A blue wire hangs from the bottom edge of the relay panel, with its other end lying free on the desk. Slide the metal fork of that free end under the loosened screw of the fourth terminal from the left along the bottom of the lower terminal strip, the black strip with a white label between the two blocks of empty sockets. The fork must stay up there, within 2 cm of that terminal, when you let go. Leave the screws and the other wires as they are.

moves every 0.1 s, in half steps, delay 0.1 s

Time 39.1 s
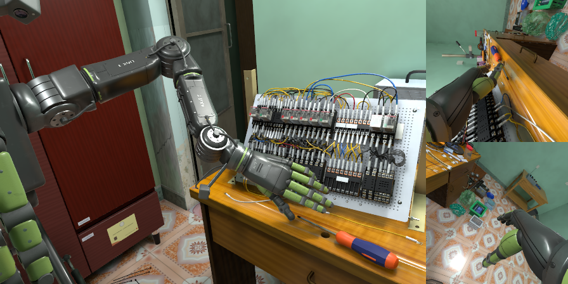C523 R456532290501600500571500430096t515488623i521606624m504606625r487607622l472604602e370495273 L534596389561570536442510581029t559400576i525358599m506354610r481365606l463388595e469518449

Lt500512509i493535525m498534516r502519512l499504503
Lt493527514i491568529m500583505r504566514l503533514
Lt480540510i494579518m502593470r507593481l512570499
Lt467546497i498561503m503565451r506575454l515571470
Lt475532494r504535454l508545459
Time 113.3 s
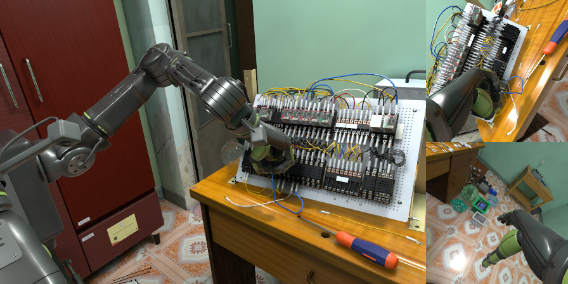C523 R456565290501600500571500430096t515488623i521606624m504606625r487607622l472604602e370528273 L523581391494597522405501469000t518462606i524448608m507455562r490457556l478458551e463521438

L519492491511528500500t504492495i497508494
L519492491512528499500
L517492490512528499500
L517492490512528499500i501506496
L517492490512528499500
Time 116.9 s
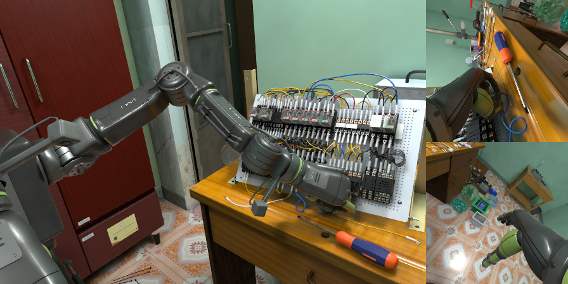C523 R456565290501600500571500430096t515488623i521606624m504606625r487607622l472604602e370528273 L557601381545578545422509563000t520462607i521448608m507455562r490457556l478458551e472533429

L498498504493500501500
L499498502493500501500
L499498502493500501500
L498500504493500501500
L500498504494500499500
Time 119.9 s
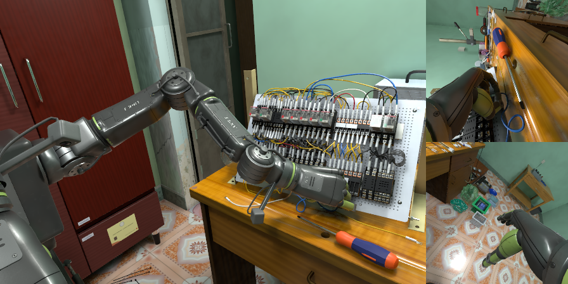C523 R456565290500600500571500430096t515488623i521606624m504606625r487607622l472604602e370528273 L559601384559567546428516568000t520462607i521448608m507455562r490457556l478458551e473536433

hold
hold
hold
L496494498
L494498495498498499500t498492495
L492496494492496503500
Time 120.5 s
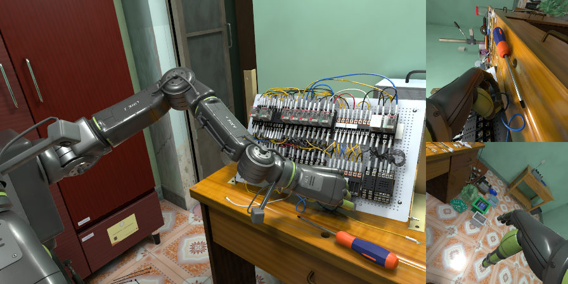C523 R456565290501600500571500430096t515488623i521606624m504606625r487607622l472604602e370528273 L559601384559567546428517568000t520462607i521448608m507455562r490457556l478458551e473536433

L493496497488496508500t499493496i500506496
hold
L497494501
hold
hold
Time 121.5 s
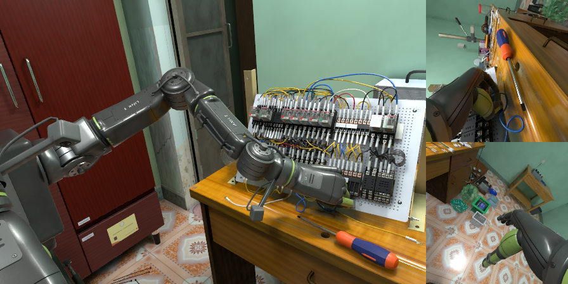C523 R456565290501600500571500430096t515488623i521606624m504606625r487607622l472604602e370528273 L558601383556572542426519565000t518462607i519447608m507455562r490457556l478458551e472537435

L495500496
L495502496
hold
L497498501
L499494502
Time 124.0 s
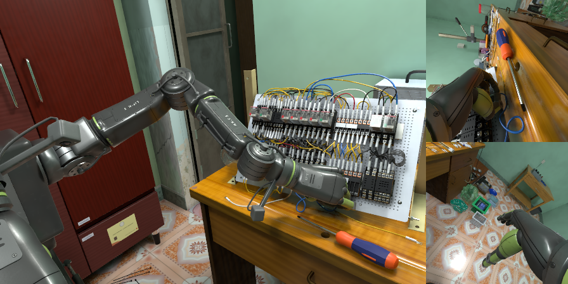C523 R456565290501600500571500430096t515488623i521606624m504606625r487607622l472604602e370528273 L558601383555572542426518565000t518462607i520448608m507455562r490457556l478458551e472537434

hold
L500490500
L502490496
L502490495
L502490496
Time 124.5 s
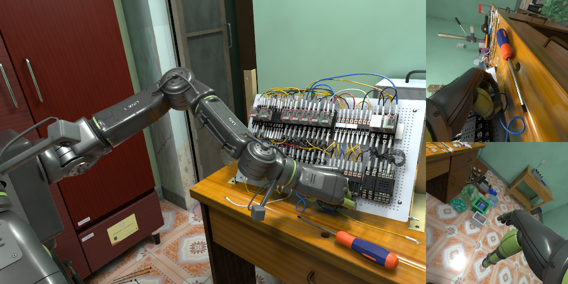C523 R456565290501600500571500430096t515488623i521606624m504606625r487607622l472604602e370528273 L559601383555572543426518565000t519462607i520448608m507455562r490457556l478458551e472536433

L501492498
hold
hold
hold
L496498498
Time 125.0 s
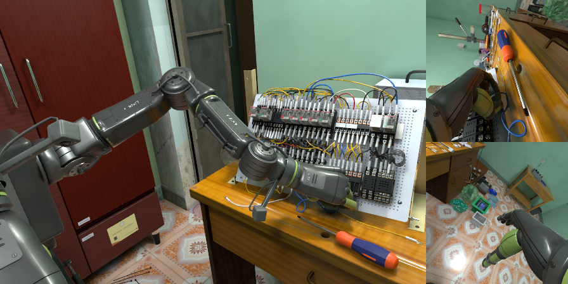C523 R456565290501600500571500430096t515488623i521606624m504606625r487607622l472604602e370528273 L559601382555572542426518565000t519462607i520448608m507455562r490457556l478458551e473536433

L495502498
L491502496
L490502498
L489498500
L491496500
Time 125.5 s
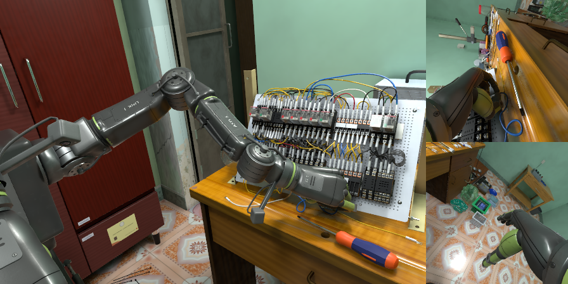C523 R456565290501600500571500430096t515488623i521606624m504606625r487607622l472604602e370528273 L558601382556571542426519565000t519462607i520448608m507455562r490457556l478458551e473537433

L495494502
hold
L499494502
hold
hold
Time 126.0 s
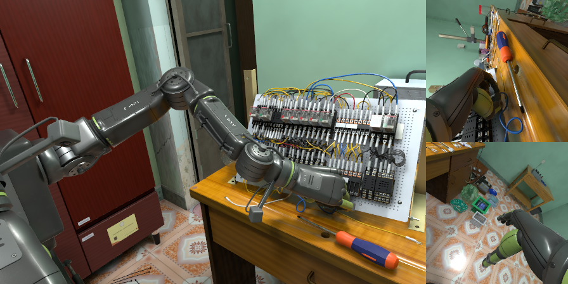C523 R456565290501600500571500430096t515488623i521606624m504606625r487607622l472604602e370528273 L557601382556572542426519565000t519462607i520448608m507455562r490457556l478458551e472536434

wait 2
L496494498
L498492499
L499492502
L500492504
L498492504
hold
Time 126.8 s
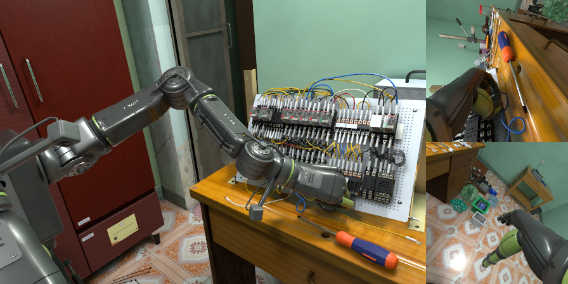C523 R456565290501600500571500430096t515488623i521606624m504606625r487607622l472604602e370528273 L558600383556572542426519565000t519462607i520448608m507455562r490457556l478458551e472536434

hold
L499496502
hold
L499496502
hold
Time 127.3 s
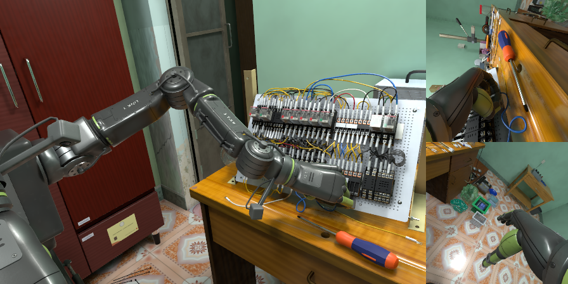C523 R456565290501600500571500430096t515488623i521606624m504606625r487607622l472604602e370528273 L558600383556572542426518565000t519462607i520448608m507455562r490457556l478458551e472536434

hold
L497496501
hold
L495496502
hold
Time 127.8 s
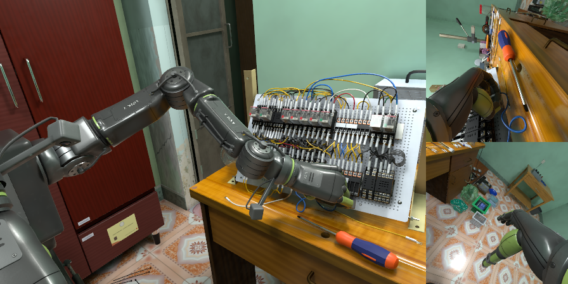C523 R456565290501600500571500430096t515488623i521606624m504606625r487607622l472604602e370528273 L558600383556571543426519565000t519462607i520448608m507455562r490457556l478458551e472536435

L499494502
L499492502t498493496
hold
hold
L498494499
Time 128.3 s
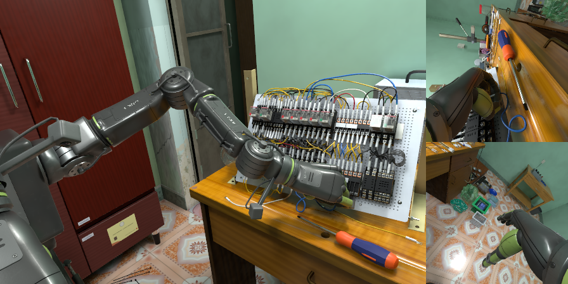C523 R456565290500600500571500430096t515488623i521606624m504606625r487607622l472604602e370528273 L558600383555572543426518565000t518462607i520448608m507455562r490457556l478458551e472536435

L496496498
L495500498
L495502496
hold
hold
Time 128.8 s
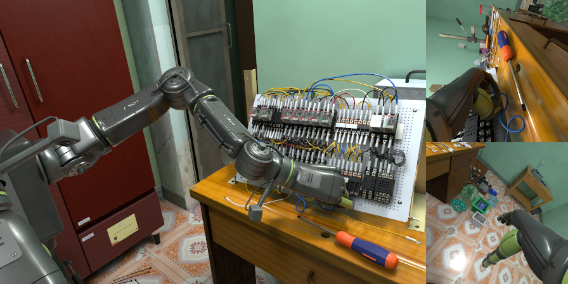C523 R456565290501600500571500430096t515488623i521606624m504606625r487607622l472604602e370528273 L557600383556571543426519565000t517462606i520448608m507455562r490457556l478458551e472536434

hold
L497498503
L498500504
L500498504
hold
L499492502
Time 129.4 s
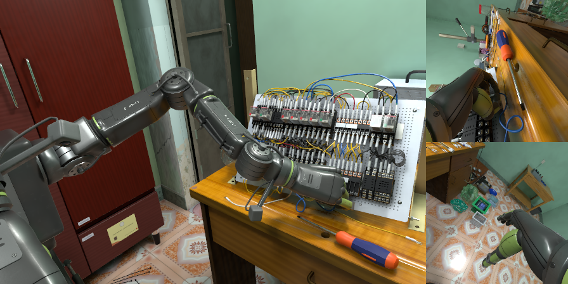C523 R456565290501600500571500430096t515488623i521606624m504606625r487607622l472604602e370528273 L558601383556571542426519565000t517462606i520448608m507455562r490457556l478458551e472537435

hold
hold
Lt502493497
hold
hold
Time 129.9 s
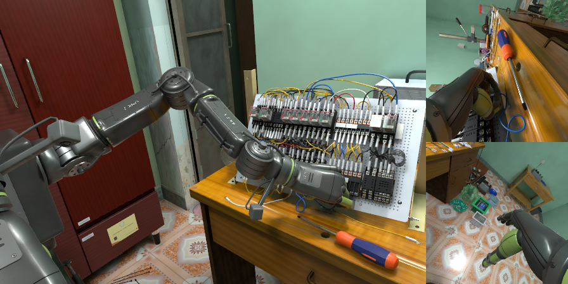C523 R456565290501600500571500430096t515488623i521606624m504606625r487607622l472604602e370528273 L558600383556572542426519565000t517462606i520448608m507455562r490457556l478458551e472536435

L496498498
L496500498
L495500498
L494500499
hold
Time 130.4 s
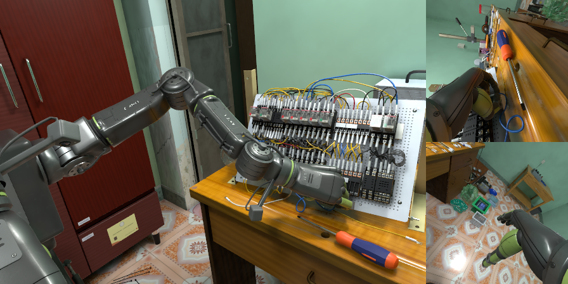C523 R456565290501600500571500430096t515488623i521606624m504606625r487607622l472604602e370528273 L557601383556571542426519565000t517462606i520448608m507455562r490457556l478458551e472537435

hold
hold
L499496502
L498496504
L498494504
L498494504
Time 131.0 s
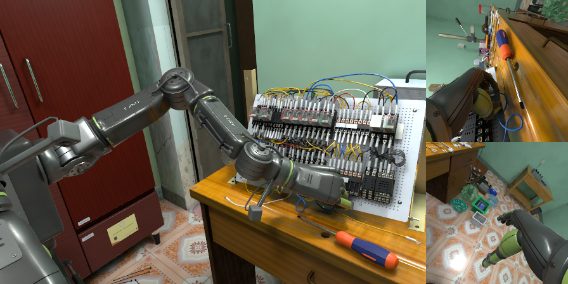C523 R456565290501600500571500430096t515488623i521606624m504606625r487607622l472604602e370528273 L557601384555572542426518565000t517462606i520448608m507455562r490457556l478458551e472537435

L499492502
hold
hold
hold
L496498498
L495502496
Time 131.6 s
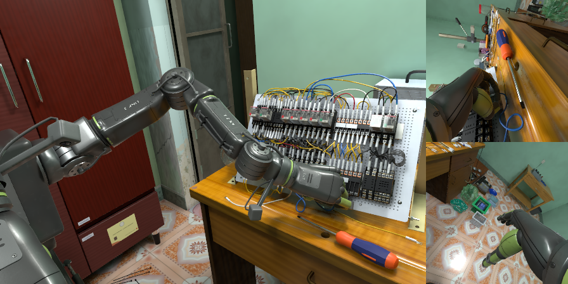C523 R456565290501600500571500430096t515488623i521606624m504606625r487607622l472604602e370528273 L557601384556571543426518565000t517462606i520448608m507455562r490457556l478458551e472537435

L494502495
L495498496
L497496497
hold
hold
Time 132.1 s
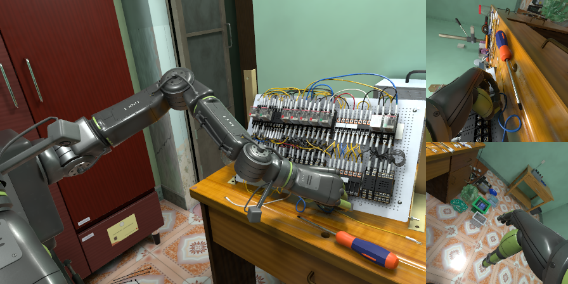C523 R456565290501600500571500430096t515488623i521606624m504606625r487607622l472604602e370528273 L557601383556572542426519565000t517462606i520448608m507455562r490457556l478458551e472537435

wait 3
Lt502493497i501508494
hold
hold
L496494500
hold
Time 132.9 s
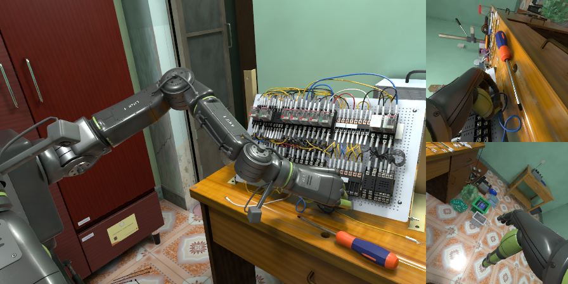C523 R456565290501600500571500430096t515488623i521606624m504606625r487607622l472604602e370528273 L557601383556571542426519565000t518462606i519448608m507455562r490457556l478458551e472537435

L497492503
L498492504
L498492504
L499492502
hold
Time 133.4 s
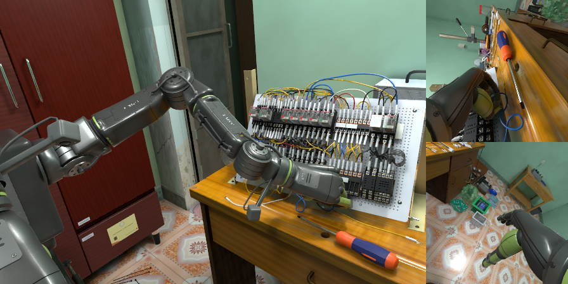C523 R456565290501600500571500430096t515488623i521606624m504606625r487607622l472604602e370528273 L557600383556572542426519565000t518462606i519448608m507455562r490457556l478458551e472536435

hold
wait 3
L496500498
L495504496
L498504495
L502502496
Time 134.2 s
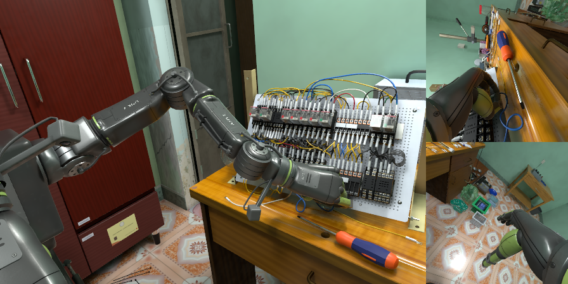C523 R456565290501600500571500430096t515488623i521606624m504606625r487607622l472604602e370528273 L556601383556572542426519565000t518462606i519448608m507455562r490457556l478458551e472537435

hold
hold
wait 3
L500494500
L502492501
L500492500
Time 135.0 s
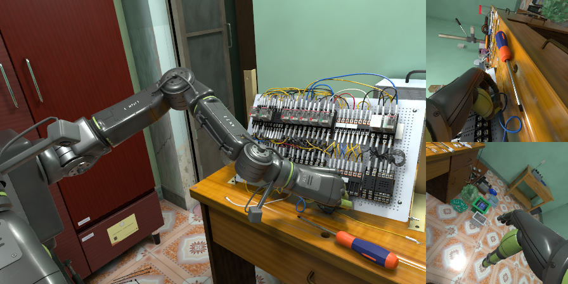C523 R456565290501600500571500430096t515488623i521606624m504606625r487607622l472604602e370528273 L557601382556572542426519565000t518462606i519448608m507455562r490457556l478458551e472537434

L499492502
hold
L499496502
L499498502
L499500502
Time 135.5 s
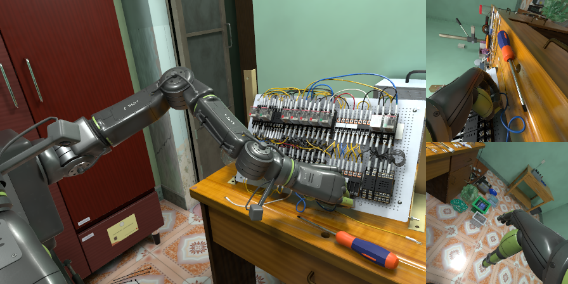C523 R456565290501600500571500430096t515488623i521606624m504606625r487607622l472604602e370528273 L558600383556572542426519565000t518462606i519448608m507455562r490457556l478458551e472536434

L499498502
hold
hold
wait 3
L499498502
hold
